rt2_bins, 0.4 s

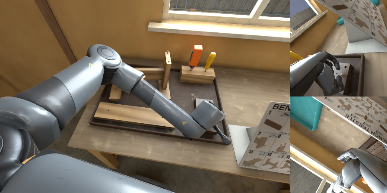R 616 -427 1239, 100 3 0, 0 0 -100, 90, tips 17 -7 124, 28 99 125, 6 100 124, -17 101 121. L 447 -183 901, 1 0 -100, -80 60 -1, 7, tips 17 -29 107, 25 -63 109, 6 -44 75, -13 -40 67. Base. Camera 121 21 1460, 57 17 -80, 29 -96 0

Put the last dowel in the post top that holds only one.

0 128 128 128 128 128 128 15 128 128 128 128 128 128 128 128 128 128 128 128 128 128 116 128 128 128 234 128 128 128 128 128 128 128 128 128 128 128 128 128 128 128
